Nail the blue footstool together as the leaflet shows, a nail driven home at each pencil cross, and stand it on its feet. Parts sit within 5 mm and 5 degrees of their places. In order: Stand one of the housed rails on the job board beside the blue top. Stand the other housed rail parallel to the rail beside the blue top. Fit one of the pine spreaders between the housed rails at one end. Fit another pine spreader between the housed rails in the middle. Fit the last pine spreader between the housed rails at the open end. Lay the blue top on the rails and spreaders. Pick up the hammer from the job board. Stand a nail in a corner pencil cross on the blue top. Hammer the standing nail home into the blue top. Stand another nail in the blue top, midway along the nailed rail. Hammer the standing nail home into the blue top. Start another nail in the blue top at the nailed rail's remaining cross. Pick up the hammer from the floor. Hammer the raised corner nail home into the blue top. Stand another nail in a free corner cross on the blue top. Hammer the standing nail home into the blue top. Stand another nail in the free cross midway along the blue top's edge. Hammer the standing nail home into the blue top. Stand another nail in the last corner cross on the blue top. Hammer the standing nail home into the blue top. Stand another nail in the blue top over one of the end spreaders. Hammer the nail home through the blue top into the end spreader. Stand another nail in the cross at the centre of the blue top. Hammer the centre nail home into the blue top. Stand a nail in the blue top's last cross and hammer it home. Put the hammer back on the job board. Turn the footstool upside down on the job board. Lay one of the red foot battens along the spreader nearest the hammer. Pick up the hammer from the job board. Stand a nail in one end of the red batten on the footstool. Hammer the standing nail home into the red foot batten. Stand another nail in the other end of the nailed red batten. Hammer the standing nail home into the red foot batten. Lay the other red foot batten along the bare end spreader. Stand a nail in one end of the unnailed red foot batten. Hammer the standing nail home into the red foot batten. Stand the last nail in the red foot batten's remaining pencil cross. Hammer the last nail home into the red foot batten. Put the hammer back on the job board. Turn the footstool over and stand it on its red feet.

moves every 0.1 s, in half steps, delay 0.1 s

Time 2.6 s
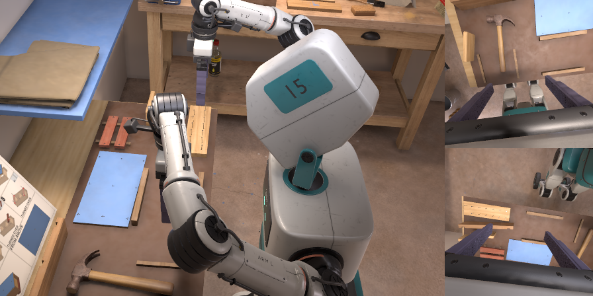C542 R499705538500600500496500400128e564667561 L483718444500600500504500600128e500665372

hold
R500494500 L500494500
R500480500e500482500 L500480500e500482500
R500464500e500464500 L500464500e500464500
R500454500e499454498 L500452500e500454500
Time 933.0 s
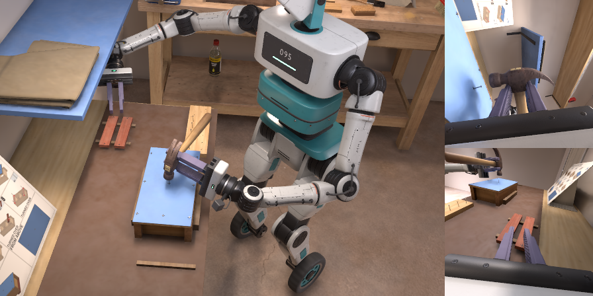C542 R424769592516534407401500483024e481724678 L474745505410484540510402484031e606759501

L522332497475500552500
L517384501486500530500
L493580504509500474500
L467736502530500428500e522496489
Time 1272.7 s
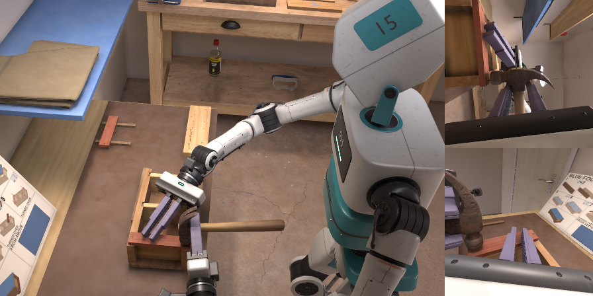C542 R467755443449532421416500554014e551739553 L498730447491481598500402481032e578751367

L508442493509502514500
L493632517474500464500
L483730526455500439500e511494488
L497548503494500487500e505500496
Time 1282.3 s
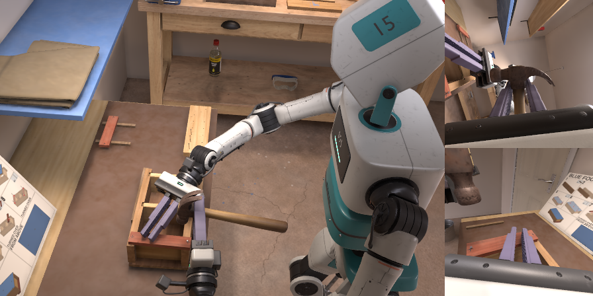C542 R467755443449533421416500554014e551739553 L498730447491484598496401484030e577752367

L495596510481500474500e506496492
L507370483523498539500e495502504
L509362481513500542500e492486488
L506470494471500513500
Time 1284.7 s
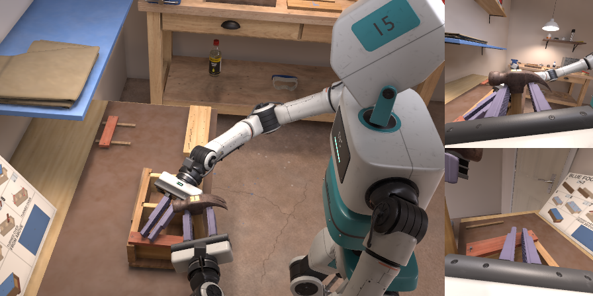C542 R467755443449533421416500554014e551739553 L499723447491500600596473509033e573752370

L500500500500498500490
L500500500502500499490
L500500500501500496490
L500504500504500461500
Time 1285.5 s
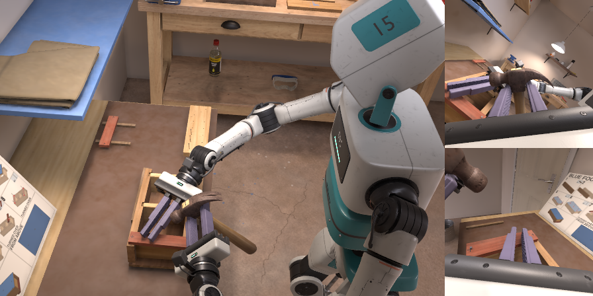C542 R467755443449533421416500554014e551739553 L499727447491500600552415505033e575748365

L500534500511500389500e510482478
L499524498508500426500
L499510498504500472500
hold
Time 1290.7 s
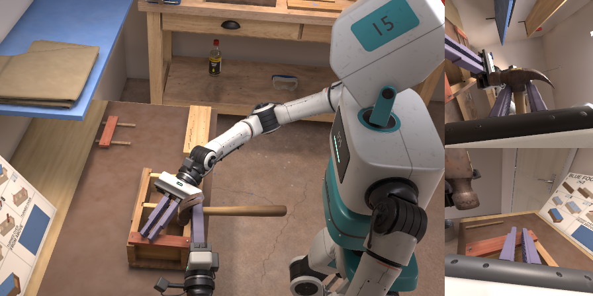C542 R467755443449533421416500554014e551739553 L499722446493473596506404474032e576753370

L483730526453500439500
L497546503492500488500e505498496
L509364482523498541500e494498500
L510374484505500534500
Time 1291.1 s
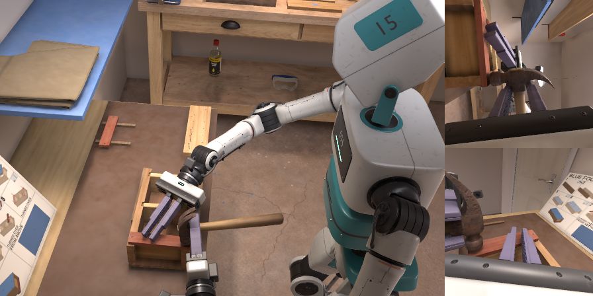C542 R467755443449533421416500554014e551739553 L497731447491479597499402479032e578753369

L512494498459502504500
L505542503462498493500
L497516499486498496500
hold
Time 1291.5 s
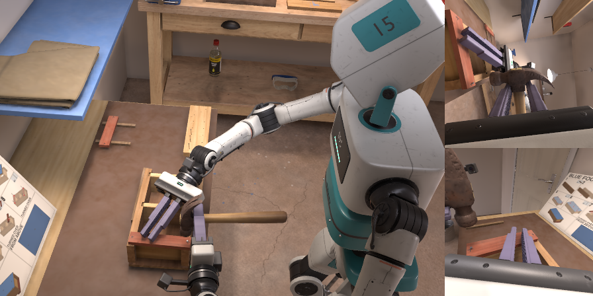C542 R467755443449533421416500554014e551739553 L499732447491501600500400501032e577745361

L500498500
L500490500505502503500
L499454498531502511500
L498424492552502517500
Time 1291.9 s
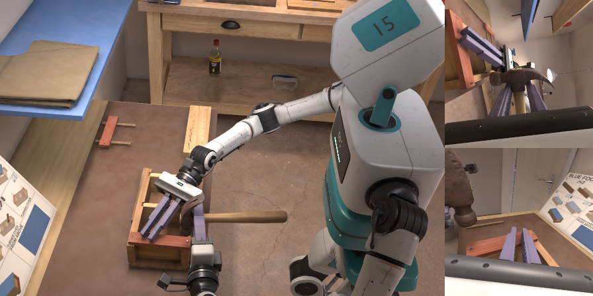C542 R467755443449533421416500554014e551739553 L499727446492491599504400491032e576748364

L499444492537502511500
L498502501508500498500
L489642518471500463500e512494486
L486732528453500439500e510490484
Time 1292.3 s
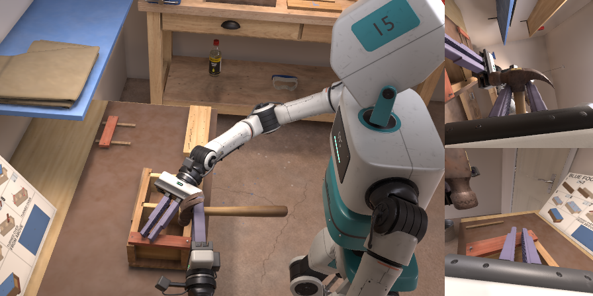C542 R467755443449533421416500554014e551739553 L498733447491485598497401485032e577752367

L497550503492500488500e505498496
L509358482525498540500e493502504
L508332479535500544500
L508444493509502514500
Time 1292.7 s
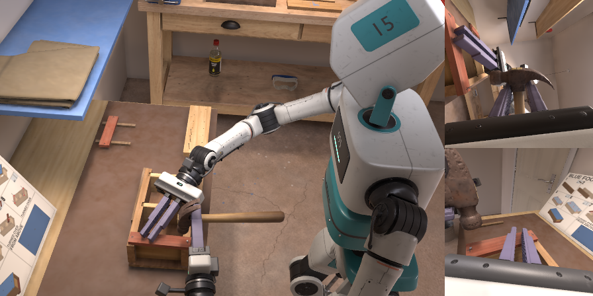C542 R467755443449533421416500554014e551739553 L498722446493476597508403477032e576752368

L493632517476500464500
L483730526455500439500
L497548503492500488500e505498496
L509356481525498540500e494498502
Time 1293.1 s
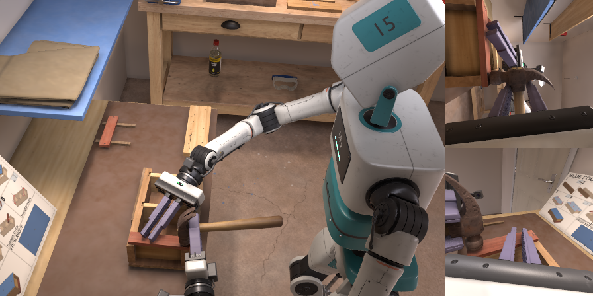C542 R467755443449533421416500554014e551739553 L498742448490492599490401491032e577751367

L507332477537500543500e490504509
L508444491511500513500
L493632517476500464500
L485728526453500439500
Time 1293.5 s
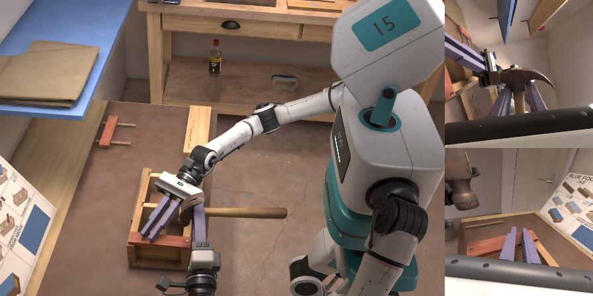C542 R467755443449533421416500554014e551739553 L498733447491485598496401485032e577752367

L497548503492500488500e503498497
L507356481528498542500e493500504
L505332477537500545500
L508442493509502516500
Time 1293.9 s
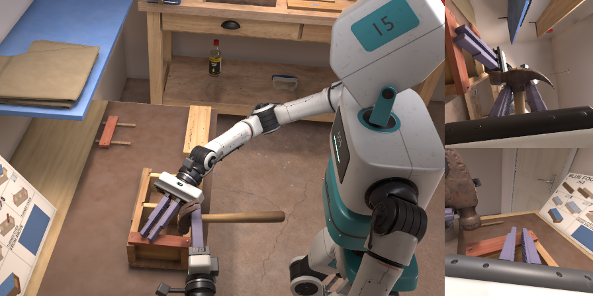C542 R467755443449533421416500554014e551739553 L498722446493476597507403477032e576752368

L493632517474500464500
L483728526455498439500e510494486
L497548503492500488500e505498496
L509358481526498542500e494502506
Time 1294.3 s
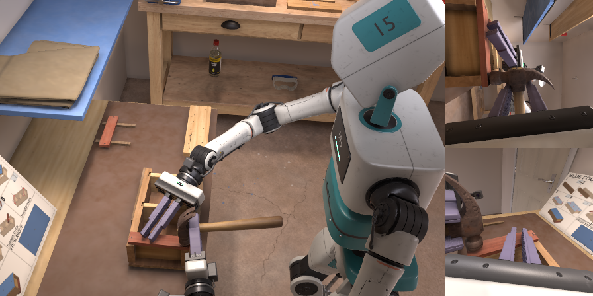C542 R468755443449533421416500554014e551739553 L498742448490492599490401491032e578751367

L506330479537500543500
L508442491511502513500
L493632517476500464500
L483730526455500439500e511494488
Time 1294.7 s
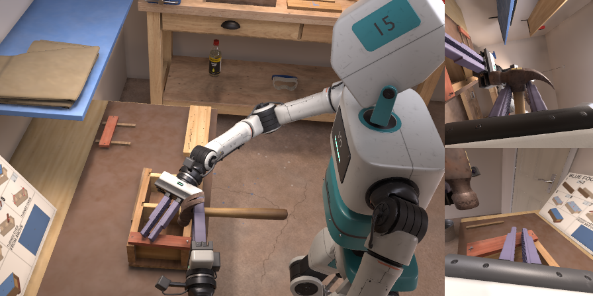C542 R467755443449533421416500554014e551739553 L498733447491485598497401485032e577752367

L497548503492500488500e505498494
L509358481526498542500e495502506
L508332479537500543500
L506442492509500514500
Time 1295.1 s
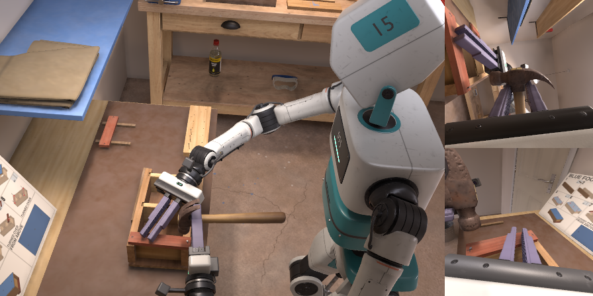C542 R467755443449533421416500554014e551739553 L498722446493476597507403477032e576752368

L492632515474500464500
L485730526455500439500e509496489
L497548505494500487500e505500496
L509358481528498542500e495502506
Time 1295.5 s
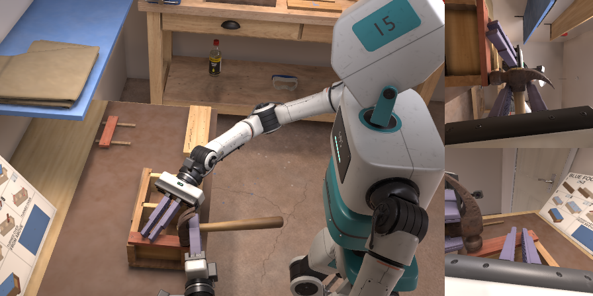C542 R468755443449533421416499554014e551739553 L498742448490492599489401491032e578751367

L506332479535500544500
L506440492509500516500
L493632517475500466500
L485730526455500439500
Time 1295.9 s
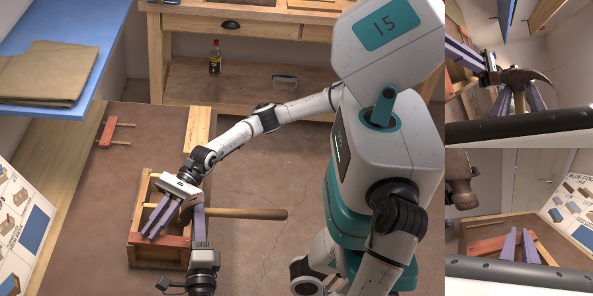C542 R467755443449533421416500554014e551739553 L498734447491486599497401485032e577751367

L497548503494500487500e505498496
L509356481528498542500e494500502
L505330477537500543500
L506442492509500514500
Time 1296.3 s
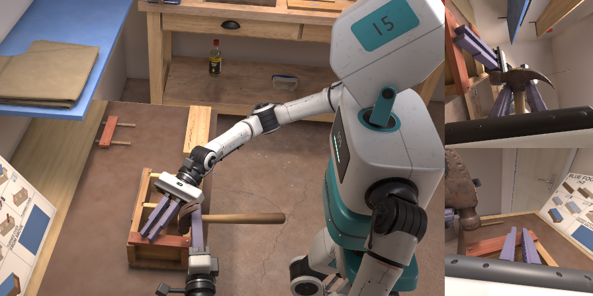C542 R467755443449533421416500554014e551739553 L498722446493476597507403477032e576751368

L493632517474500464500
L485730526455500439500e509494489
L497548503492500488500e505498496
L509364481521498540500e496498501
